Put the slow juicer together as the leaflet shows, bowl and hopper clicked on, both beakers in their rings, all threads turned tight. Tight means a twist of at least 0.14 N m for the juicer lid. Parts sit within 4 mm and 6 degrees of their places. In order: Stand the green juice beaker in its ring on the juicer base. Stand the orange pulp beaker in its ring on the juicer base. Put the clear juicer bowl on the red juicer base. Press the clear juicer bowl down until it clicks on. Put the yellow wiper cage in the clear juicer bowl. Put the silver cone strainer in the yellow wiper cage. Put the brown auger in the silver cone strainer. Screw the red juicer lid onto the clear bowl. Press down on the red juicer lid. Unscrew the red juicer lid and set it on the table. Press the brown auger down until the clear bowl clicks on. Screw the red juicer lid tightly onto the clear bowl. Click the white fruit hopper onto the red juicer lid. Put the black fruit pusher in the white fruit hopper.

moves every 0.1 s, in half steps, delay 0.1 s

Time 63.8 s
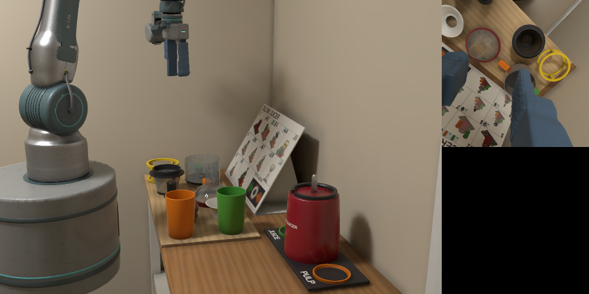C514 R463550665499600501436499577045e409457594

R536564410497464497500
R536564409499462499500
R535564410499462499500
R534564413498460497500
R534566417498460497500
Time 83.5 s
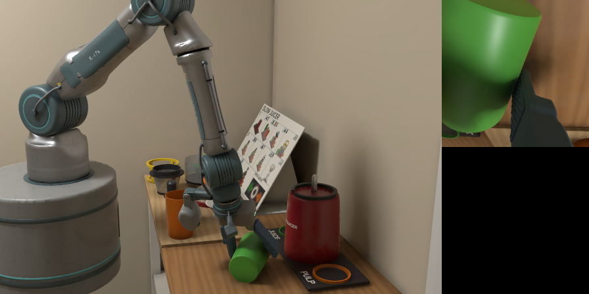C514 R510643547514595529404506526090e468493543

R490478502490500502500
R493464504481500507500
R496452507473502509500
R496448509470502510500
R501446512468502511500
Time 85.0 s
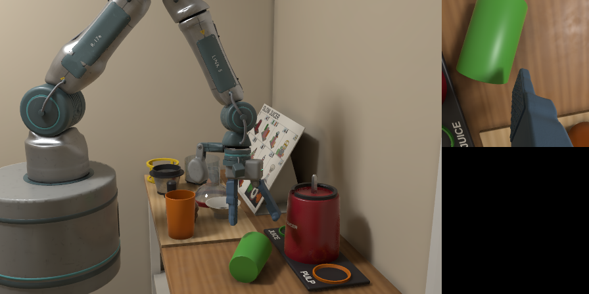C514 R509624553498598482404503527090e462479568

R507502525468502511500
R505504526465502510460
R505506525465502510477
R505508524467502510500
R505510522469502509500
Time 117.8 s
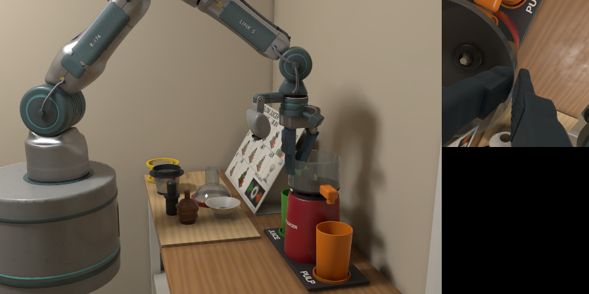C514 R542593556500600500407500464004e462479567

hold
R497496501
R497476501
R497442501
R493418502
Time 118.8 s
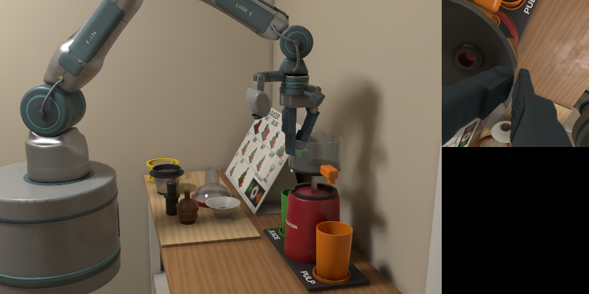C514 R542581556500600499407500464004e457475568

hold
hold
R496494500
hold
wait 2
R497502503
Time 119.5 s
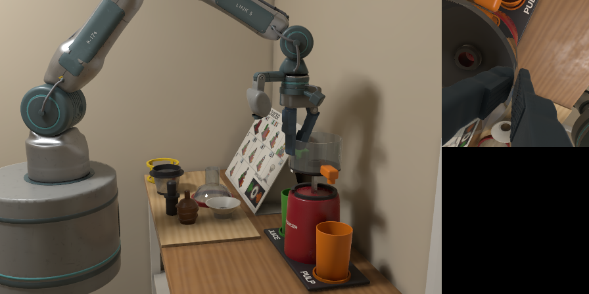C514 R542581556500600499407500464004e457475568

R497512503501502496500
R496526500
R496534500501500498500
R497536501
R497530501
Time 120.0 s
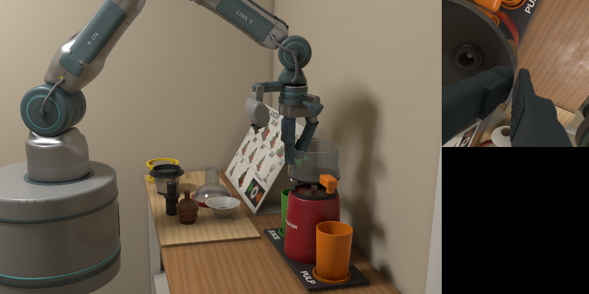C514 R542588556501600500406501465004e458476568

R497524501
R496518500
R497514501
R497510501
R497512501
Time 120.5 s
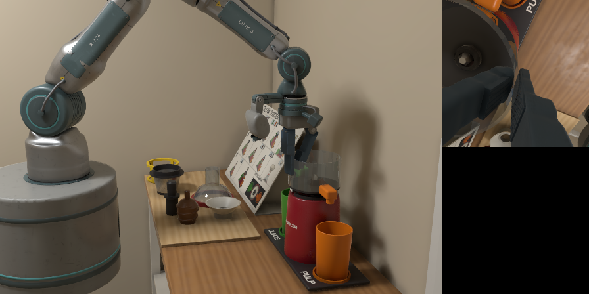C514 R542593556501600500406501465004e461478567

hold
hold
R497494503
R497474503
R497440501
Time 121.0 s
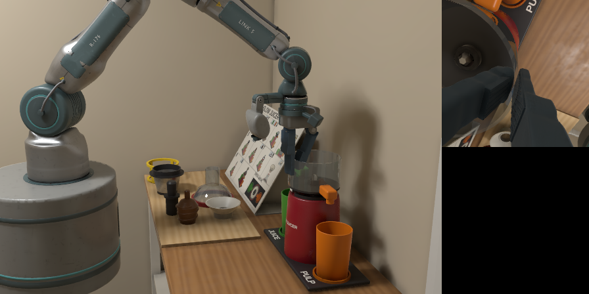C514 R542593556500600500406500465004e461478567

R496416500
R493438502
R496474500
hold
hold
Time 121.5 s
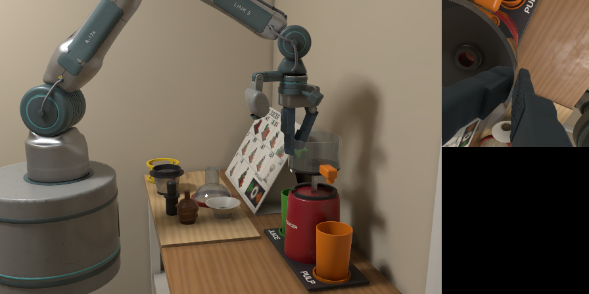C514 R542581556501600500406501465004e456474568

hold
hold
R496502500
R496512499
R498526499
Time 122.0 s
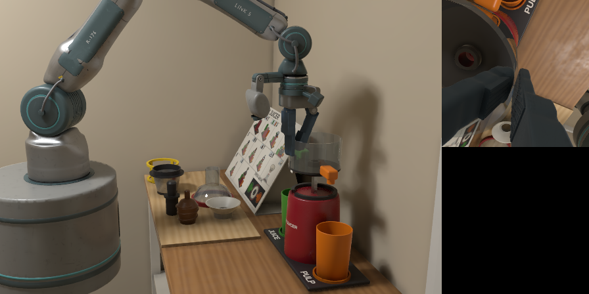C514 R542582556501600500406501465004e456475568

R497536501
R497536501
R496530500
R496524500
R496518500
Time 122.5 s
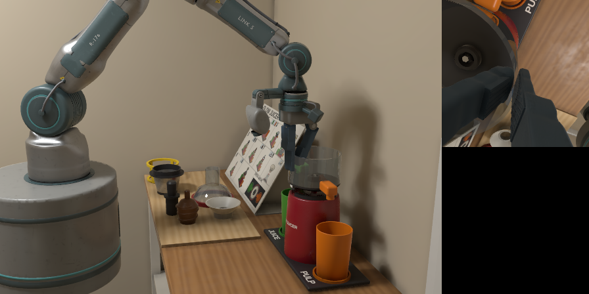C514 R542591556500600500406500465004e460477567

R497512501
R497510501
hold
hold
hold
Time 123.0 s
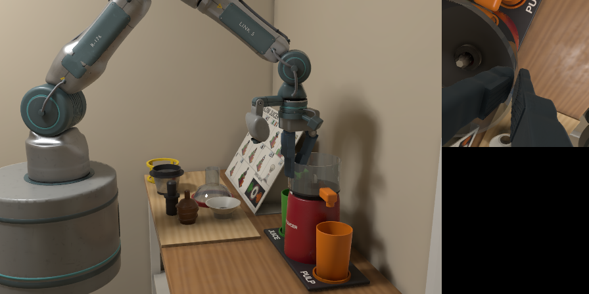C514 R542595556501600500406501465004e461479567

R495500502500500500516
hold
hold
R497498501
hold
R496488500
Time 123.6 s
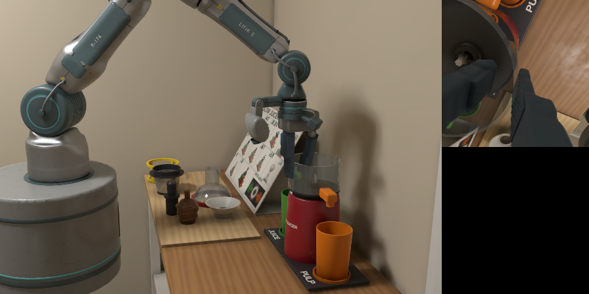C514 R542595556501600500406501465022e462479567

R492476499
R492454499
R496440500
R497444501
R501460503
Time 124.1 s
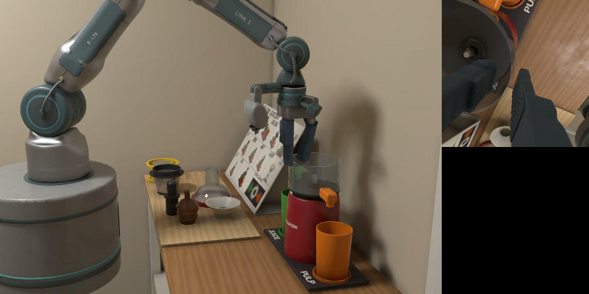C514 R541586556501600500406501465022e458476567

R520480510
R542498520
R555534525
R555564525
R535572515
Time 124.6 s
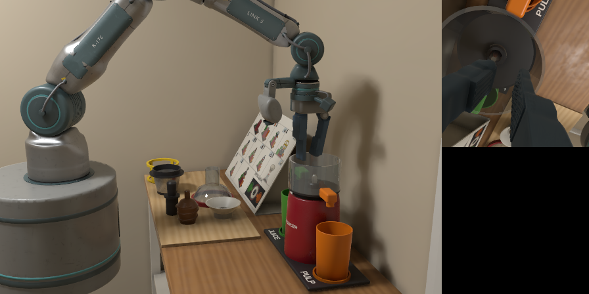C514 R551587560500600500406500465022e463480569

R512562507
R496546500
R494536500
R497526501
R497526501
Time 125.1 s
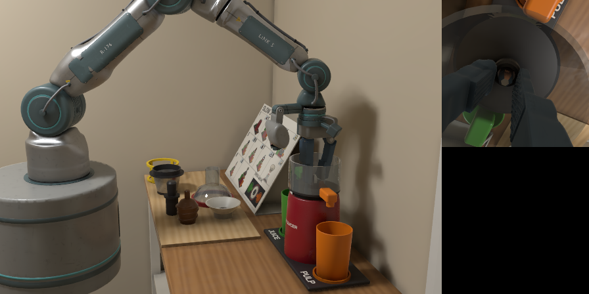C514 R554600561501600500406501465022e471487569

R497530501499500502500
R497532501
hold
hold
R494502500
R490474498
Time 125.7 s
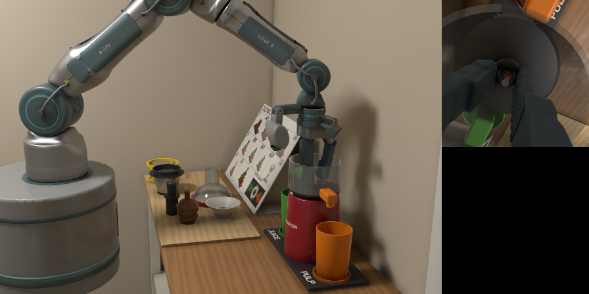C514 R554600561501600499406501465022e472488569

R481436495
R473408492
R477414494
R484438503
R478462526
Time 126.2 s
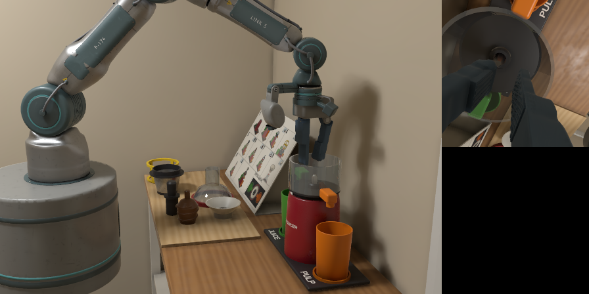C514 R550586560501600500406501465022e464481569

R461474554
R442486577500502500500
R431496590
R428506593500502500500
R429510591
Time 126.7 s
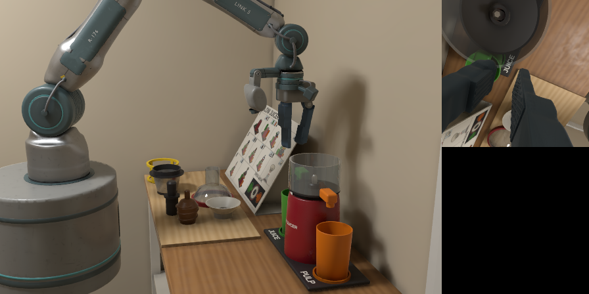C514 R540581574501600500406501466022e454472575

R429514592500502500500
R430514592502502501500
R429514594502502501500
R430516592502504501500
R431518593
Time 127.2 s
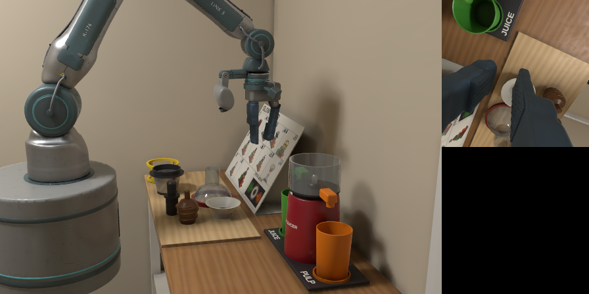C514 R522585598501600499405501468022e443466585

R431518593501502503500
R430518593502502501500
R431520591502504501500
R429522591
R432522592502502501500
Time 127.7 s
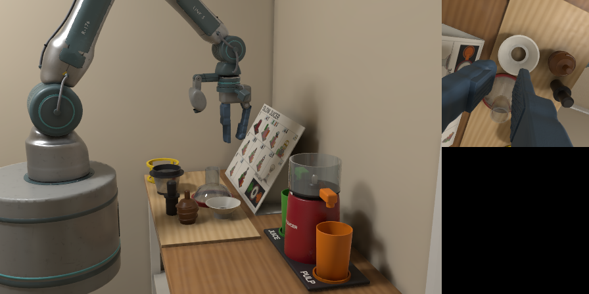C514 R504590623501600499404501471022e436464594

R433522593502502501500
R433522591502504501500
R432524591
R433526591501504502500
R431526591
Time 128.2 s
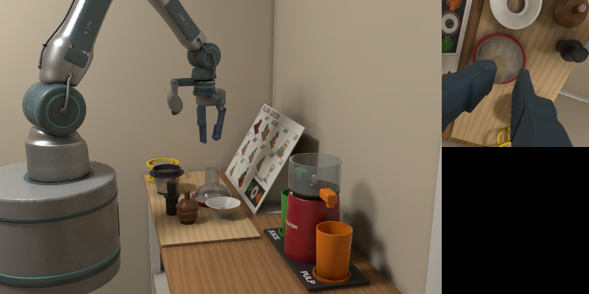C514 R486596647501600499404501473022e432465605

R432526590504502501500
R433528590504502501500
R435528591502504501500
R435530591
R435532589502502500500
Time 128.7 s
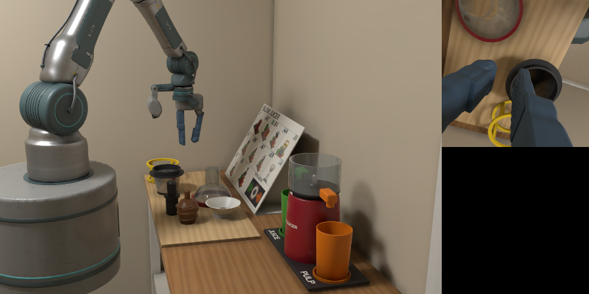C514 R469604671501600499403500476022e429470619

R435534589504502501500
R435536589504504501500
R436538588
R438540584
R442546579502502500500
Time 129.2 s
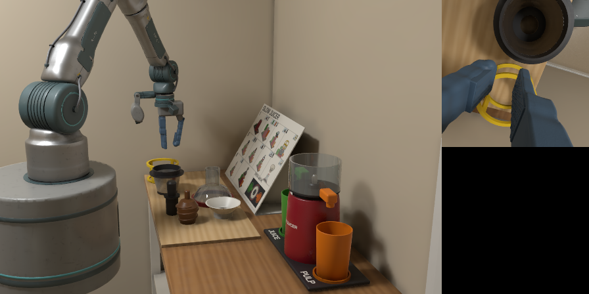C514 R452614694501600499402501478022e424479636

R450548571
R464546552
R479538530
R492522511
hold
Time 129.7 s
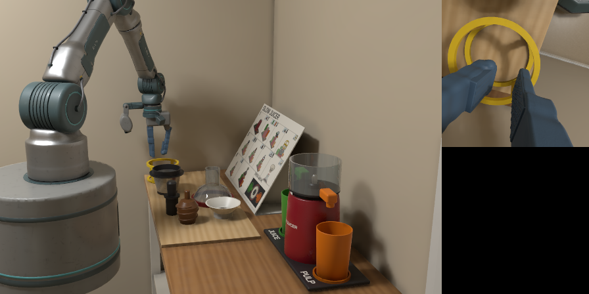C514 R440626710501600499402501479022e420490650

hold
hold
hold
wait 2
R503498495
R505498495
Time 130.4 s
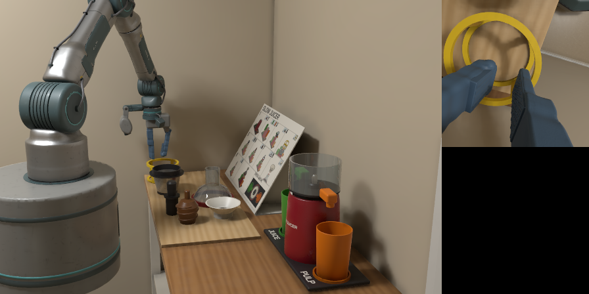C514 R440627710500600500402500479022e420491650

hold
hold
hold
R498508498
R499520496
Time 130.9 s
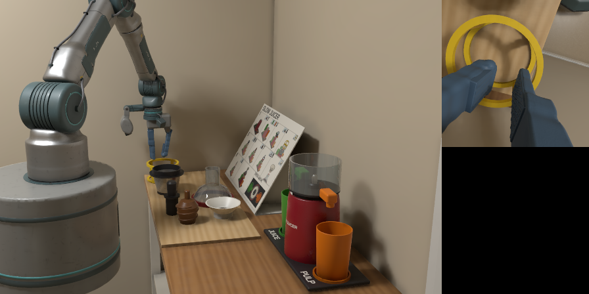C514 R441627710501600500402500479022e421491650

R498528498
R498528498
R495522497
R491512496
hold
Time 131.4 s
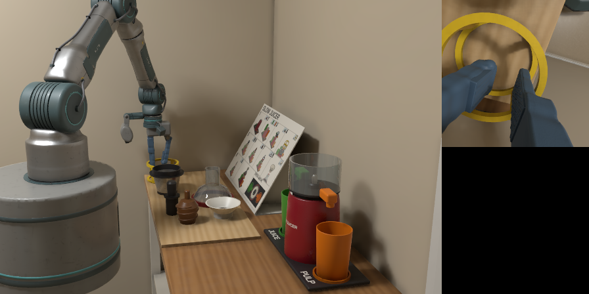C514 R440634710501600500402500479022e421495653

R495498495
R499498496
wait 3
R498500498
hold
hold
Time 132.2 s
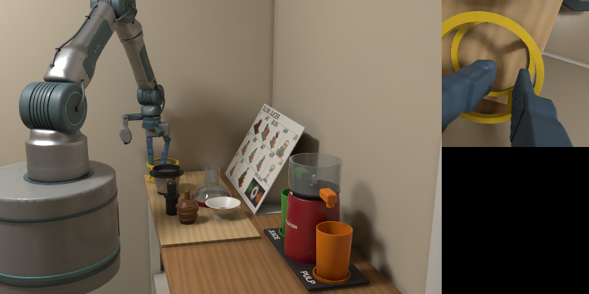C514 R439635710501600500402500479022e421495654

hold
R501496496500500500540
R501496496500500500540
R498496498502500500540
R498498498502500500526
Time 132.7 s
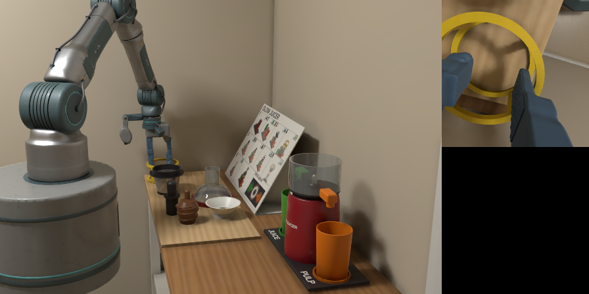C514 R439635710500600500402500479059e421495654

hold
hold
R500496498
R500486498
R500470498
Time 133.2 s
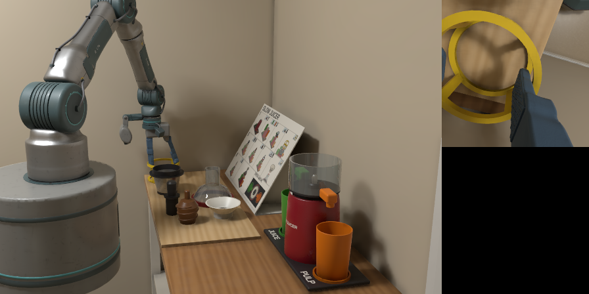C514 R439635710500600500402500479070e421495654

R505444497
R513422497
R524406491
R533398480
R543398468
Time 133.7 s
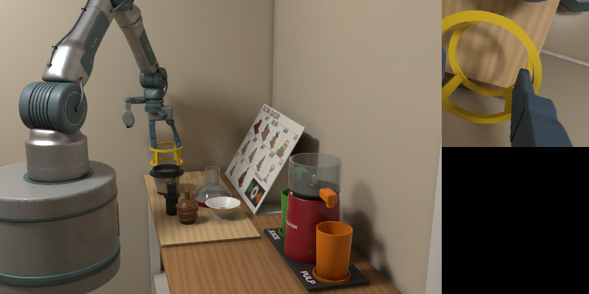C514 R443618709500600501402500479070e420486646

R550404457
R556416446
R560424437498500500500
R564434430
R567440426
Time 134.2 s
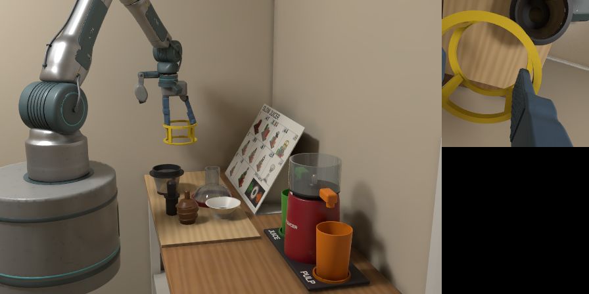C514 R457595696500600501402500479070e422474630

R568448420
R570452419
R571458417
R569462415
R570466413
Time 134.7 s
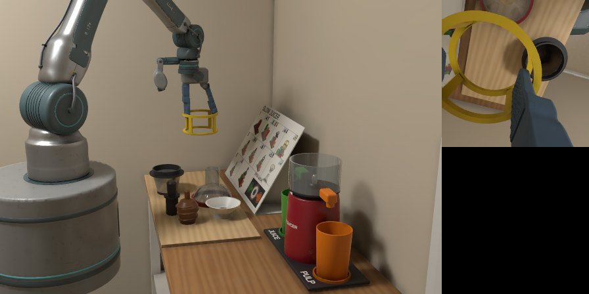C514 R476583676500600501402500479070e426467614

R570468413
R570472413
R570474413
R570476411
R568478410498500500500
